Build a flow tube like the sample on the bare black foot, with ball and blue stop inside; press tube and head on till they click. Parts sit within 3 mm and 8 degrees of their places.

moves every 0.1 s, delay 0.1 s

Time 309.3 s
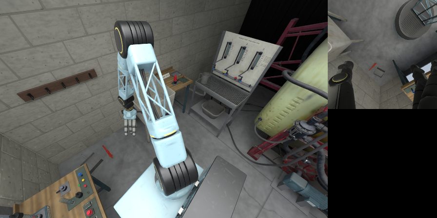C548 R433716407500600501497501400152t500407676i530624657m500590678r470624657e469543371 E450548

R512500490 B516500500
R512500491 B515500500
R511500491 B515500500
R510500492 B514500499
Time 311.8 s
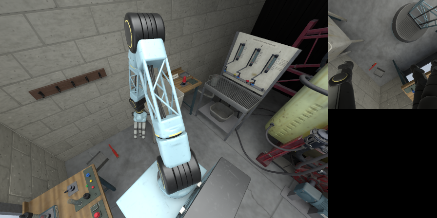C549 R465716403500600501485501401152t500407676i530624657m500590678r470624657e489539370 E457549

E643522
E657524
E660524
E651523
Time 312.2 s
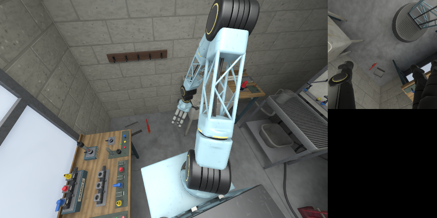C554 R564714392500600500433500426152t500407676i530624657m500590678r470624657e567537352 E491554

E632520
E604516
E569510
hold
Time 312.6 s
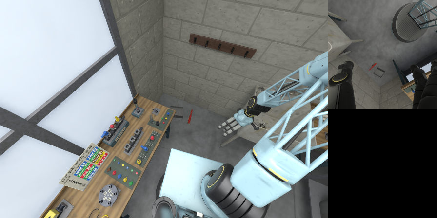C559 R637713335500600500404501471152t500407676i530624657m500590678r470624657e618536299 E522558

hold
hold
hold
hold
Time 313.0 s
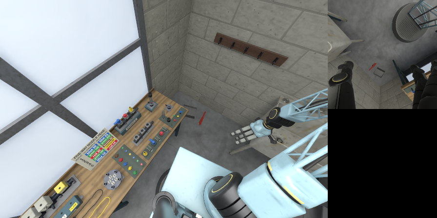C560 R645713323500600500402501479152t500407676i530624657m500590678r470624657e624535289 E527559

hold
R498500501
R490501505t500504500m500496500
R478502511t500507500m500493500
R465504517500502500500t500510500m500491500
R456507521500504500500t500510499m500490499
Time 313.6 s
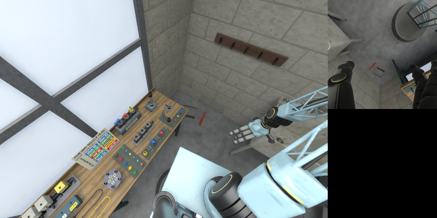C559 R639713326500600500402500479148t500413676i530624657m500584679r470624657e619535294 E527559

R452510523500507500500t500509499m500490499
R451511524500509500500t500508500m500490500
R451511524499510501500t500507500m500490500
R451511524500510501500t500506500m500489500
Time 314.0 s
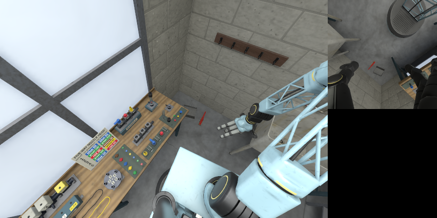C560 R620717335500600500401500490124t500424676i530624657m500571678r470624657e606537309 E527559

R452511524500511501500t500507500m500489500
R452511524500513500500t500507500m500489500
R451511524500514500500t500508499m500489500
R451512524500514501500t500508500m500489500
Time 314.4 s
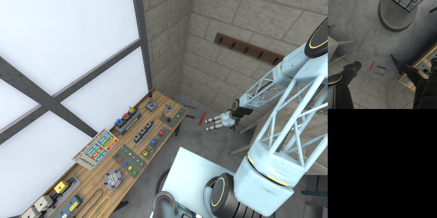C560 R600722345500600500400500508103t500431676i530624657m500558678r470624657e591541322 E527559

R451512524500514501500t500509500m500489500
R452511524501514501500t500509500m500488500
R451511524501514501500t500509500m500488500
R451512523501515501500t500509500m500495500e459512519
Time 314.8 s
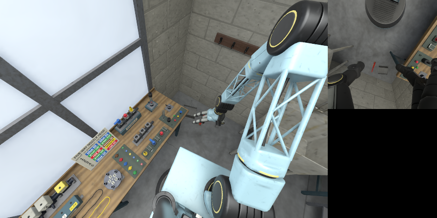C560 R580727355499600500404499528080t500441676i530624657m500544678r470624657e575546331 E527559

R452511523500515501500t500509500m500495500
R452511524500515501500t500510500m500496500
R452511524501514500500t500511500
R452511523501514500500t500511500m500498500
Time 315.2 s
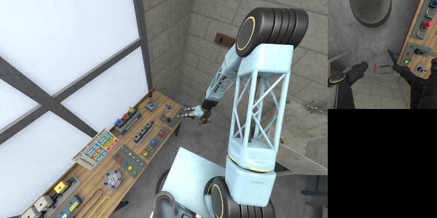C560 R560731365498600501412498548063t500451676i530624657m500538678r470624657e557551337 E527559

R451510523501514501500t500508499i500498502m500486497r500498502
R451510524501513501500t500501500i500501500m500499500r500501500
R452511524501512501500t500502500m500503501
R451510524501512500500t500502500m500507501
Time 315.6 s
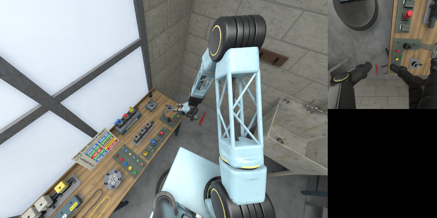C560 R540736375497600502423497564049t500459676i530625657m500531677r470625657e539557341 E527559

R451510523501511500500
R451510524501510500500m500501500
R452511524501508501500e455520499
R452510524501507501500e456521497
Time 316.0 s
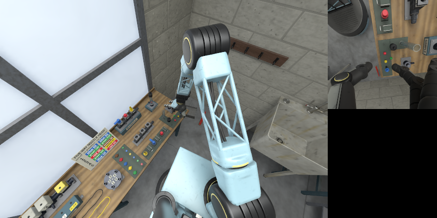C560 R520740385498600503435496576053t500461676i530624658m500537678r470624658e519565341 E527559

R452510523
R455510522
R464509518501500500500
R475507513
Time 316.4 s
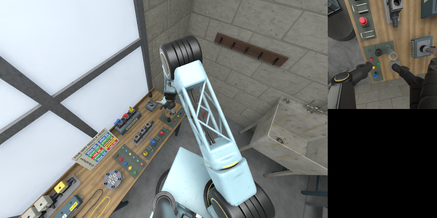C560 R501744394497600503438496579053t500461676i530624658m500537678r470624658e505574339 E527559

R487504506
hold
hold
hold
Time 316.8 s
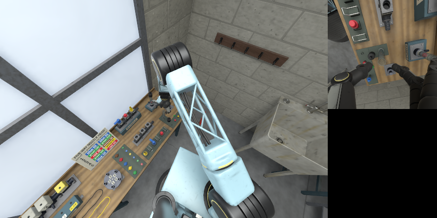C560 R496746397497600504438495579053t500461676i530624658m500537678r470624658e502576339 E527559

hold
hold
R499510499t500503500i500501499m500497500r500501499
R498521499t500505500m500495500
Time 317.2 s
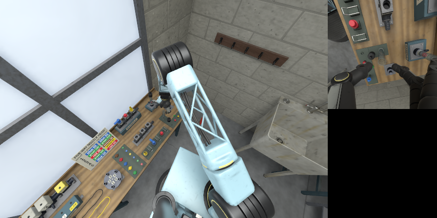C560 R496747397497600504438495579052t500461676i530624658m500536678r470624658e502577340 E527559

R498528499499500500500t500505500m500495500
R499525500t500505500m500495500
R500518499t500505500m500495500
R501510500t500505500m500495500
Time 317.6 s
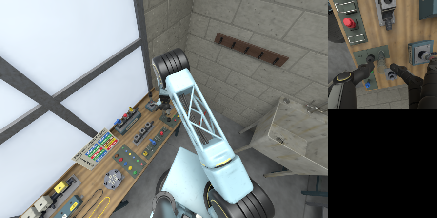C560 R495757396497600503438496579040t500467676i530623659m500530678r470623659e502585343 E527559

R500505500t500505500m500495500
Rt500505500m500495500
Rt500505500m500495500
Rt500505500m500495500
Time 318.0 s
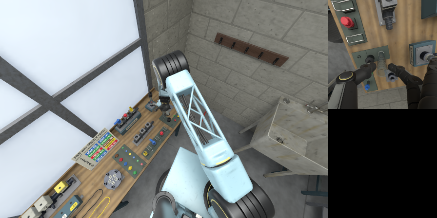C560 R495759397497600503438496579028t500473676i530623659m500524678r470623659e502586343 E527559

Rt500505500m500495500
Rt500506498i500501499m500490497r500501499
Rt500519492i500498501m500470486r500498501
Rt500532484i500495504m500453471r500495504
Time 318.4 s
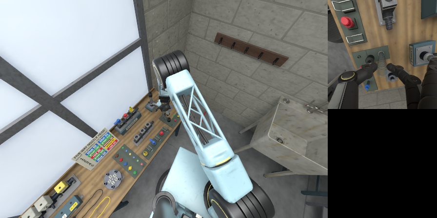C560 R495758397497600503438496579022t500476676i530621660m500521678r470621660e502586343 E527559

Rt500535481i500492506m500449466r500492506
Rt500535482i500494505m500448467r500494505
R501498500i500496503r500496503
R501489500i500498501r500498501
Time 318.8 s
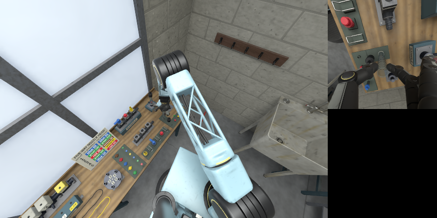C560 R495758397497600503438496579020t500477675i530611669m500521677r470611669e502586343 E527559

R500477500
R501464502i500498501r500498501
R504458507i500495503r500495503e500470486
R511468521500500500500e504483494
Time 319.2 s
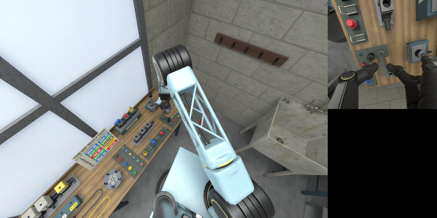C560 R496746398497600504438495579020t500477674i530607670m500521677r470607671e503576340 E527559

R517485535i500495503r500495503
R522500545
R522507547500500500500
R522508545
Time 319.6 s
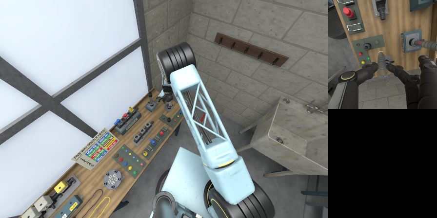C560 R504743414497600503438496579020t500477674i530603673m500521677r470603673e508581344 E527559

R520506542
R517506534
R512506523
R505504511
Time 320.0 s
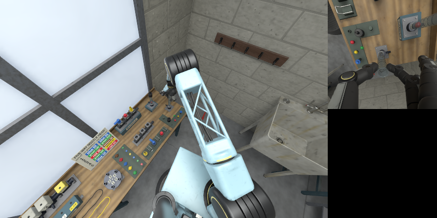C560 R511746428497600503438496579020t500477674i530603673m500521677r470603673e513590350 E527559

hold
hold
R501499500501500500500
hold
